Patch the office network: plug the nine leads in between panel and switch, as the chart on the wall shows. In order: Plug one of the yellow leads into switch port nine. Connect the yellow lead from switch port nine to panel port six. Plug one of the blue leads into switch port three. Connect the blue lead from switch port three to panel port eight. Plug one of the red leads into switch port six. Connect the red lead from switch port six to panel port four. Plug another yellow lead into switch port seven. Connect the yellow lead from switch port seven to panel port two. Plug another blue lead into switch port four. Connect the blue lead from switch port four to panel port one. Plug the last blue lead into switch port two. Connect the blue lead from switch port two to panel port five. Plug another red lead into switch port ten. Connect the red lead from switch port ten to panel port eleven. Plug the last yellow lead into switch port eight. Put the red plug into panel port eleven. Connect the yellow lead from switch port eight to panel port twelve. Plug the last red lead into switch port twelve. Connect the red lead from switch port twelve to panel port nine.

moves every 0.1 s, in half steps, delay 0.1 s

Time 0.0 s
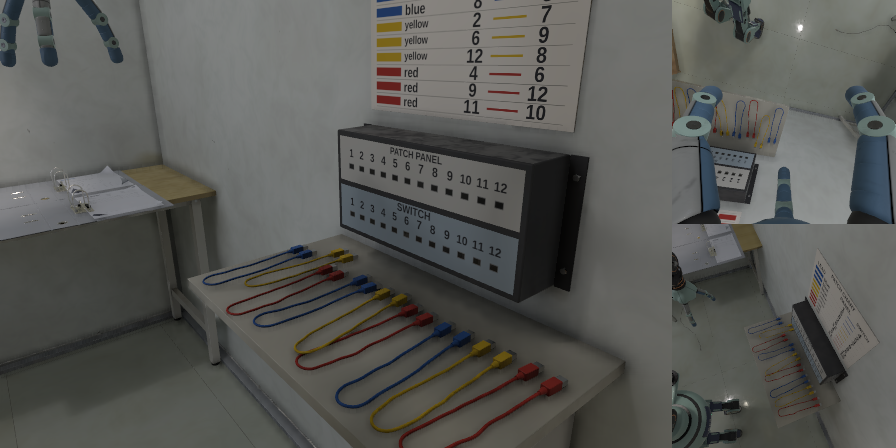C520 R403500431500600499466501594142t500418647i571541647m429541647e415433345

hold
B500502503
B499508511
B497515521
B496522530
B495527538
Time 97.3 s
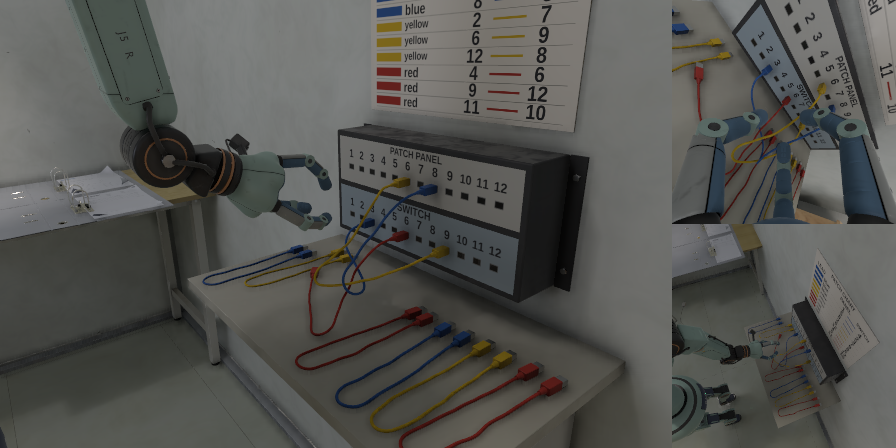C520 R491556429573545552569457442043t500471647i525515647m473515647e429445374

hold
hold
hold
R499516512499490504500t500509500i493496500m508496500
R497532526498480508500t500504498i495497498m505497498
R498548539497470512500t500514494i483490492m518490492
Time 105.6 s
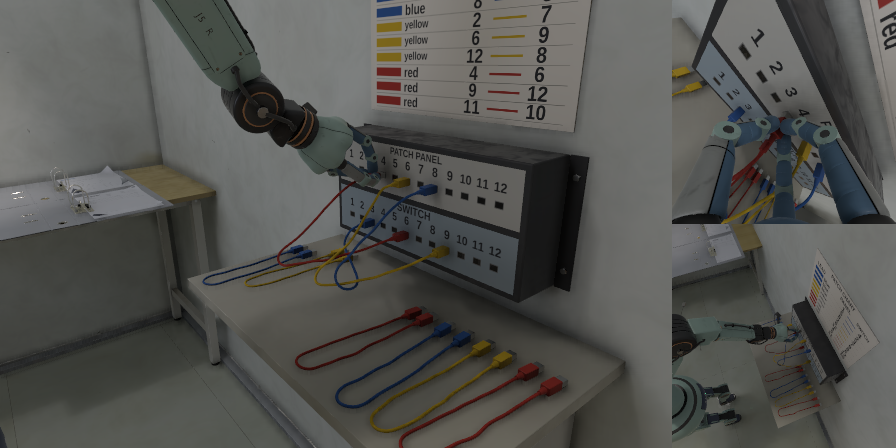C520 R514551454568555549573460444006t500486645i504501645m487507646e434450379

R511500507
R512500509t499507496i499499499m508492494
Rt499508496i498499499m509491494
Rt499509496m510491494
Rt499509496
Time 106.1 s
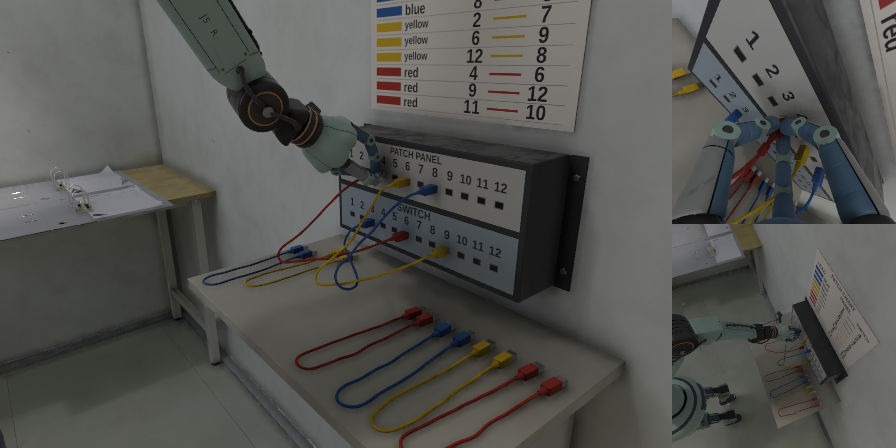C520 R515550455568555549573460444006t500485645i504501644m487507645e435451380

Rt499509496i498499499
Rt499507497m507494496
R504502501t500502499i499500500m503498499
R499502498501500498500t500499500i501501500m499500500
R485506488507502489500t500497500i503502500m497501500
R472508480513502481500
R477504486510500486500i502501500
R489500495t500501500i502501500m501500500
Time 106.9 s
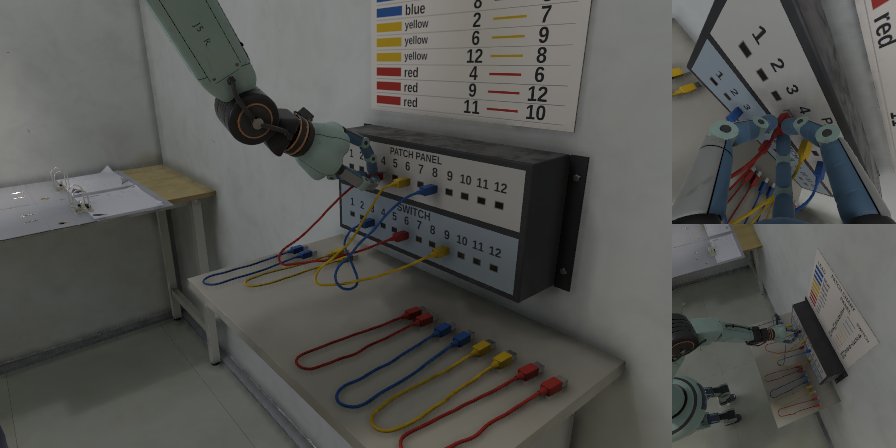C520 R512551453572547551569458442011t500483645i506502644m485508645e434451381

Rt500500501i509505502m501500501
Rt500501502i499500503m502500502
Rt500502501i499500502m502500501
Rt500503501m503499501
Rt500505500i494498499m504498500
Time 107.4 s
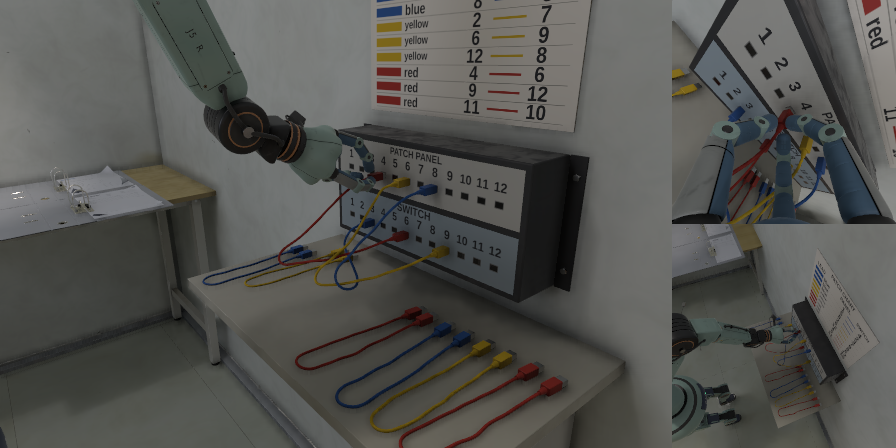C520 R511551452573545552569457441013t500483646i509504647m485508647e434451381

Rt500504500m504498500
Rt500505500m505497500
Rt500505500m505497500
Rt500505500i500499500m503498500
Rt500501499i498499499m503499498
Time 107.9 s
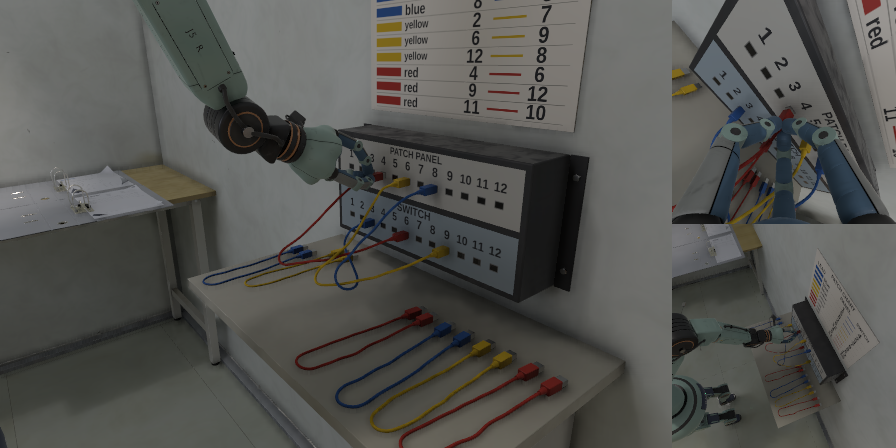C520 R511551452573545552569457441003t500489647i504503647m490506647e434451381

Rt500507496i490494494m510494494
R503500503t500508496i489493494m512493494
R507500504i491494495m510494495
R511498507t500506498m509495496
R515498512t500507497
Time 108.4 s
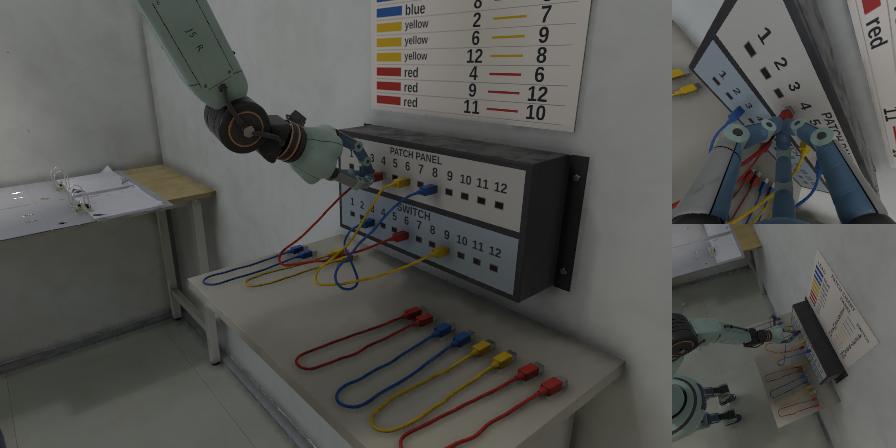C520 R511551452573545552569457441000t500490647i503502647m491504647e434451381

R521498516
R524498519
R525500521
hold
R517502515t500506497i494495496
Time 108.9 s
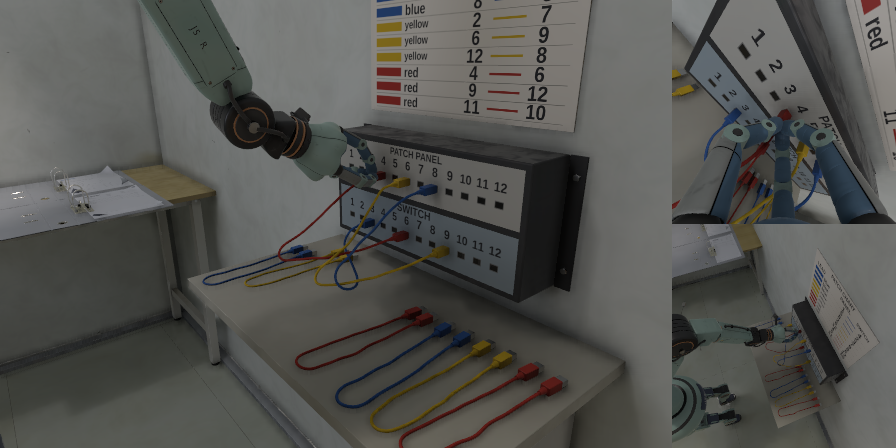C520 R513550453572546551569457441000t500490647i502502646m490504647e435452381

R508504508t500503498i498498498m507498497
R498504501t500498499i506502499m501502498
R496504501t500494500i511505500m497504499
Ri510505500
Rt500495501m495503501
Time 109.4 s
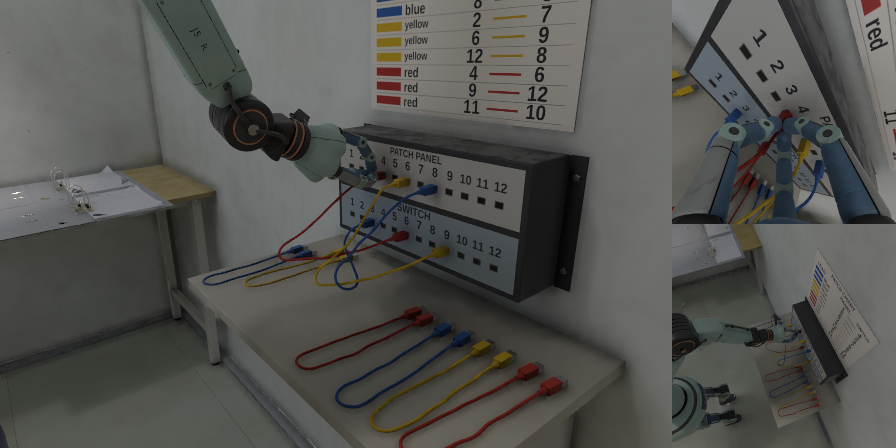C520 R513551453573545552569457441007t500487646i508505646m489507646e434451381

Rt500498500m497501501
hold
Rt500498500i502501500m498501500
R486492490t500497500i503502500m498501500
R467482477t500502500i498499500m503499500
R443492475497498503500t500505500i496498500m505497500
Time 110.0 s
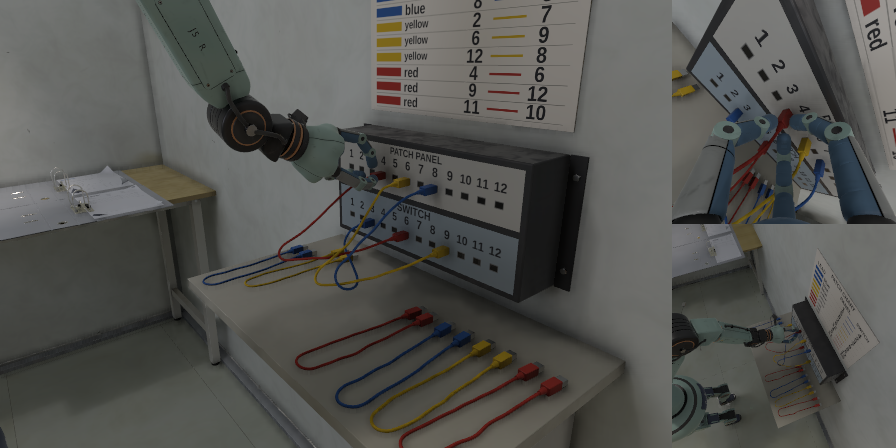C520 R511550453573545552569457441018t500483647i514508646m485509647e434451380

R422516482494496509500i496498500
R414542496491496512500t500505500i496497500m505497500
R417560509490496514500t500505500i496497500m505497500
R427576520488496515500t500505500i496497500m505497500
R438582525488496515500t500505500i495498500m505497500
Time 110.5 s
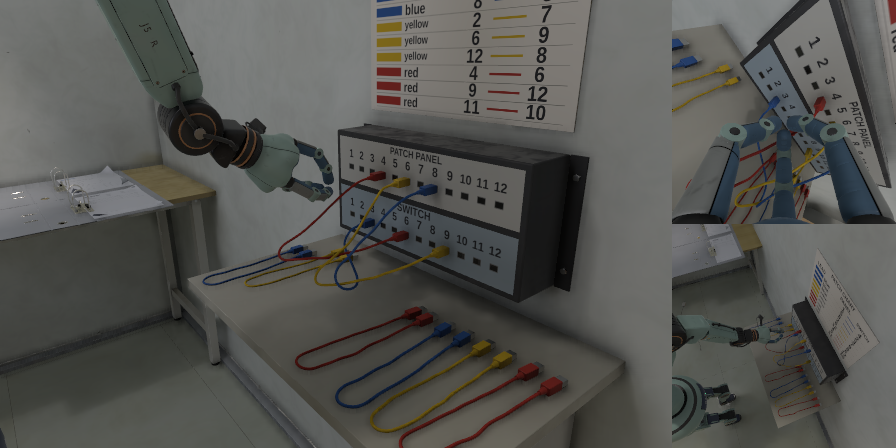C520 R491557449567554551574459446006t500489647i510506647m491505647e427447380

R446590531488496515500t500505500i495498500
R457594536488498513500t500502499i498499499m503498498
R467594539491500510500t500505498i494496497m507496496
R474588537492500508500t500506497m508495496
R480570530494500507500
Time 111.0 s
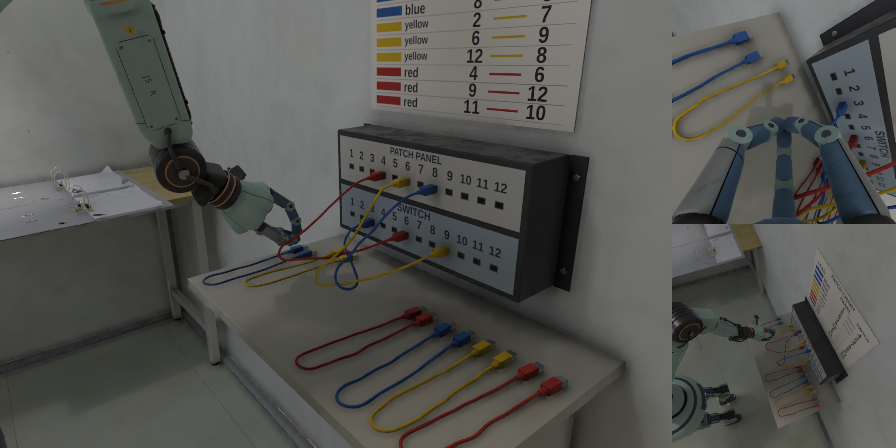C520 R477582458559566546579463451000t500492647i507504647m494504648e428460396

R484550521497500505500i494497497
R491526510
R497508503499500502500
hold
Rt500505498m507496496
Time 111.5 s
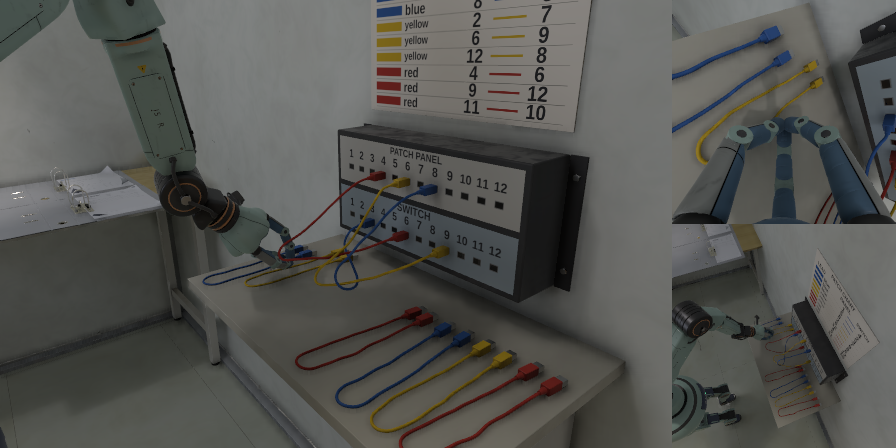C520 R474593463557570543580465452000t500493647i507504647m494504648e428469404

hold
R509508506
R517520513t500504497m506497496
R519524515
R515522512
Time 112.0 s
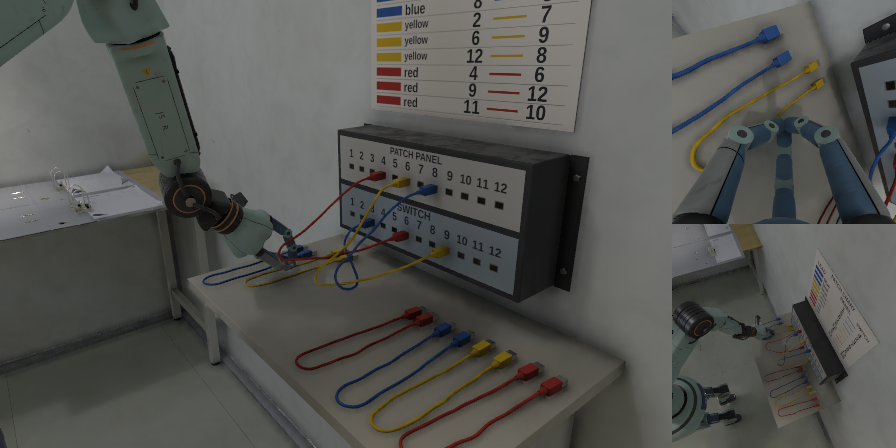C520 R475595464556570543581465452000t500493647i507504647m494504648e429471404

R510520509
R507518506
R503514503i495497497
hold
Rt500511494i486491490m515491490
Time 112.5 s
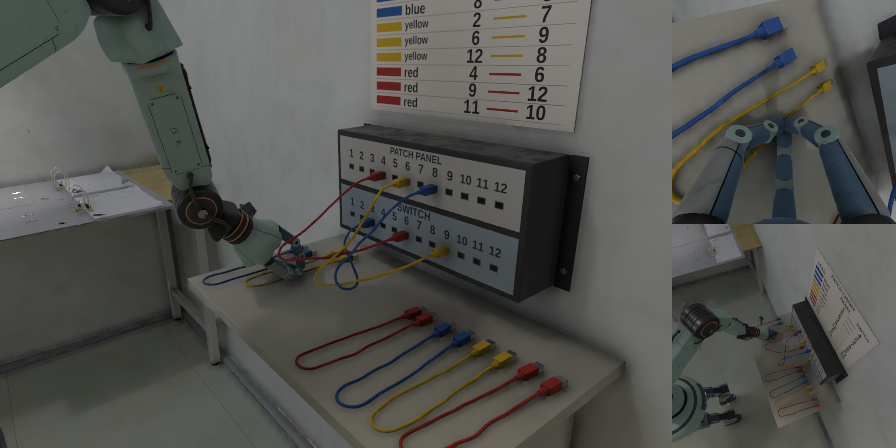C520 R478601466556570543581465452000t500493646i507504647m494504647e431476407

Rt500522486i473484477m528484476
Rt500530478i465480465m536479463
R500500500498500501500t500524484i470483474m530482473
R500502500t500518489i477487483m524485482
R500504500t500512494i484491490m517489489
Rt500506498i492495496m509494495
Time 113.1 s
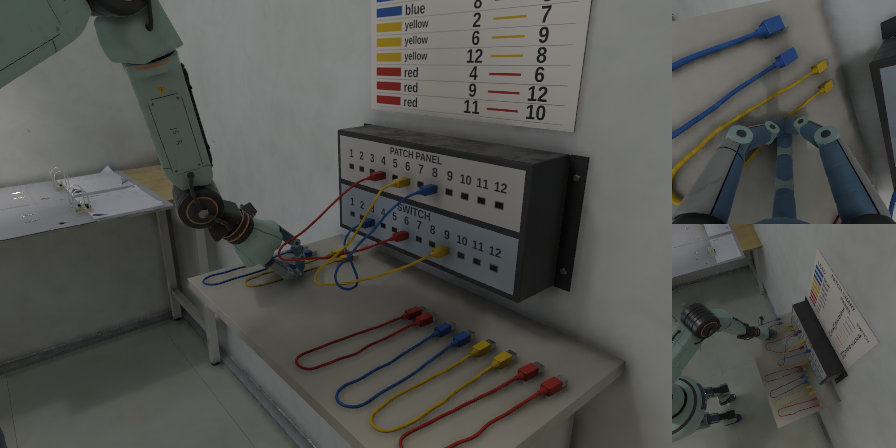C520 R478601466556571543581465453000t500495646i506504646m495504647e431476407

R491506494t500505498i492495496m508494495
R479506484t500506497i491494495m510493494
R473506476t500507497i489493494m511492493
R472506474t500508496i488493493m512491492
R472504474i487492492m513491492
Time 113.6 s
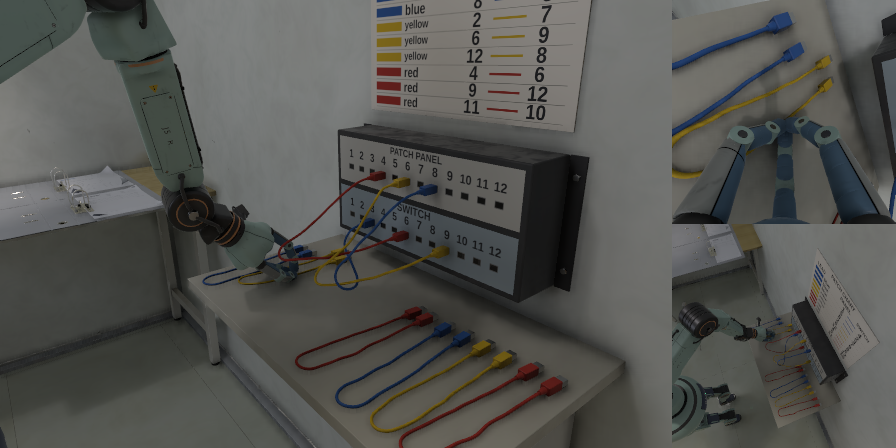C520 R474601463556571543581465453000t500495646i507505647m495505648e430475407

R472504474t500508495m513490491
R471506476
R471506476
R478502482t500506497i490493493m510492493
Rt500498499i497498496m502497496
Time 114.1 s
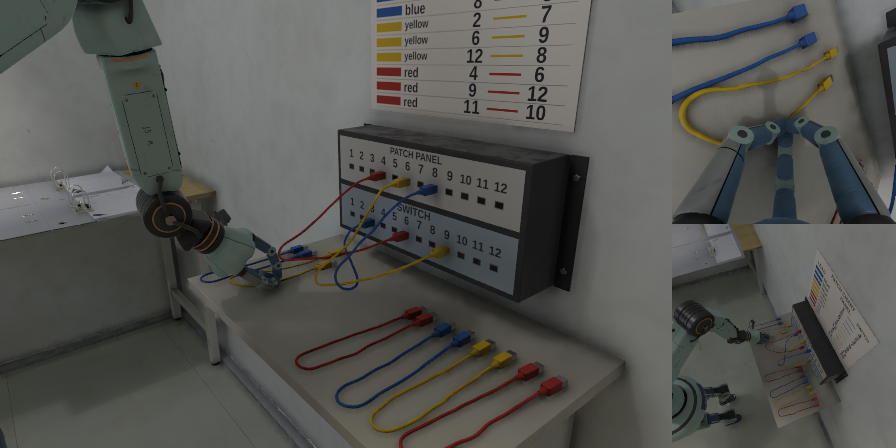C520 R467601457556571543581465453000t500495646i507505647m495505648e427472407

R499500498t500492500i505502499m494502499
Rt500490500i506503499m492503499
Rt500490501
Rt500491502i503502501
Rt500492503m496501501
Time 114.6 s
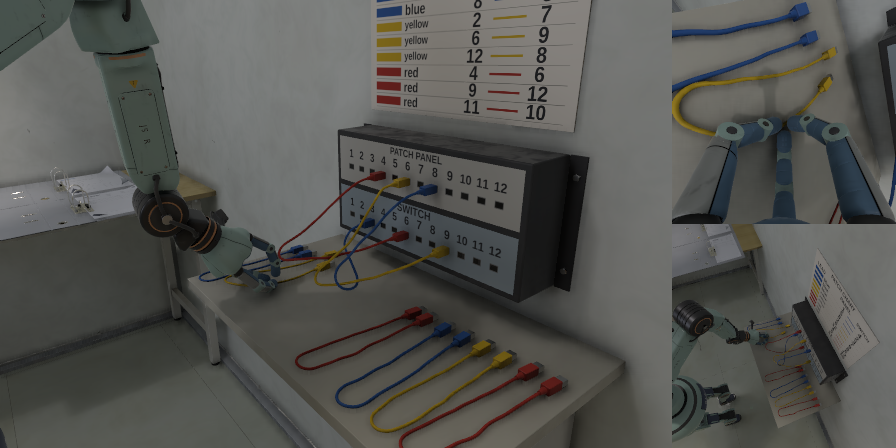C520 R466600456556571543581465453010t500488645i512507646m489507646e427472406

Rt500493503m497501501
Rt500493503m497501501
Rt500492503
hold
Rt500492504
hold
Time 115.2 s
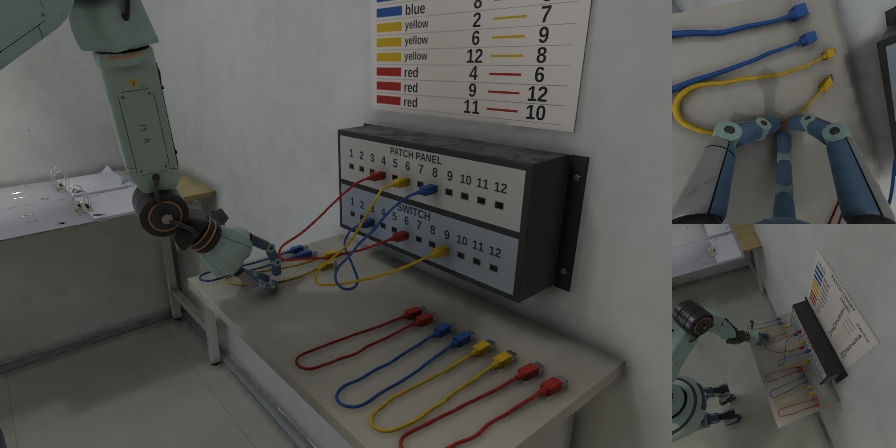C520 R466600456556571543581465453013t500486645i513507647m487508646e427471406

R498490499t500488504i503502500m494502502
R495466497t500487504m494503502
R504450501t500490502m497502500
R529450514501500498500t500503499m500500499
R558464532502498499500t500507498m502499499
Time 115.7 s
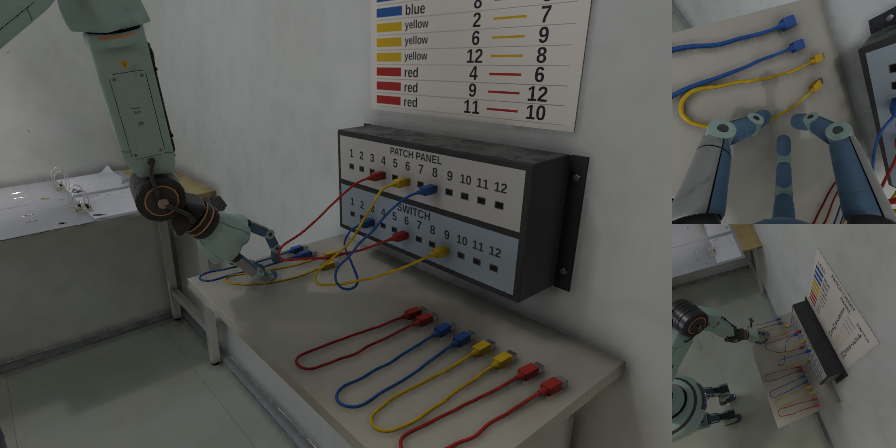C520 R467593456556571543581465453027t500473649i515509647m482510647e425466403

R577492545503498497500
R575510544503498497500
R555512533503496497500t500502499
R534506519t500501499
R514502508
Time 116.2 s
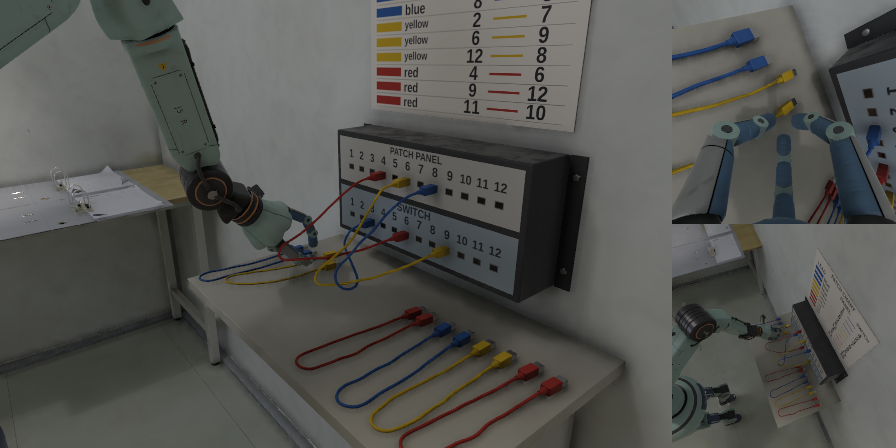C520 R484591466557569546581464454021t500481647i516509647m484509647e432470402

hold
hold
R516514510501508498500
R531528523501516498500
R531534525500516500500
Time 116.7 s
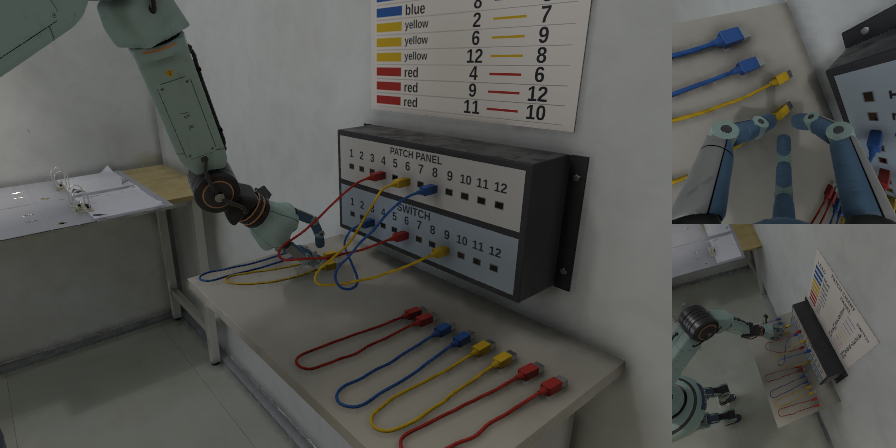C520 R487593468559568544579463451021t500482646i516509647m484509647e434472403

R526528519500512500500
R516524510
R509520506500502500500
R503512503500502500500
hold
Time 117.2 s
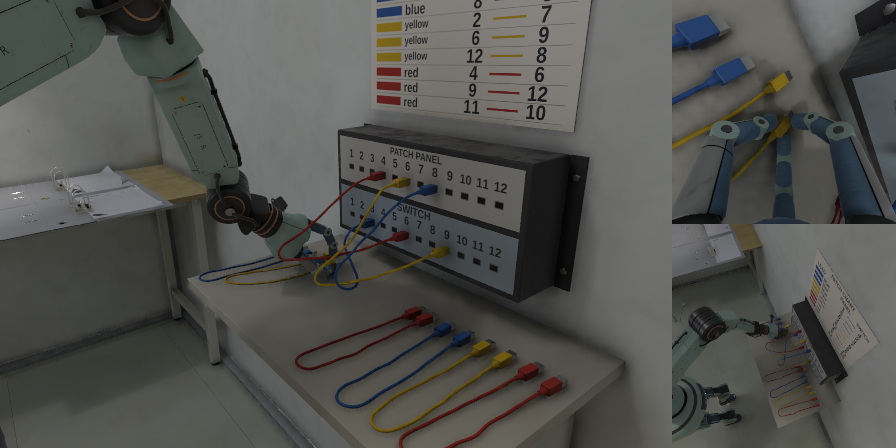C520 R493600472562568539575463445019t500483646i516509647m484509647e435481408

Rt500498501
Rt500503501i495497500m504497500
hold
Rt500503501m504497500
Rt500497500i495497499m500499499
